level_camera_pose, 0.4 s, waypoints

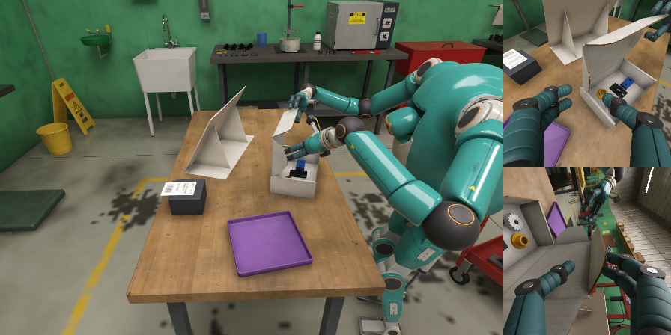R 162 456 1110, -38 9 -92, -12 -99 -5, 41, tips 0 -27 145, 12 33 146, -12 29 146. L 140 467 822, -44 62 65, 83 0 56, 44, tips 0 31 145, 12 -30 147, -12 -30 147. Base. Camera 1495, -1 54 84, 100 2 0
R541614528462509408488401495041t500500500i500500500m500500500 L535617456456562565583500556044t500500500i500500500m500500500 B500500500

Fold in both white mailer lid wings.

R541610528462508408456411510038t500499500i500494501m500498501 Lt500499500i500501500
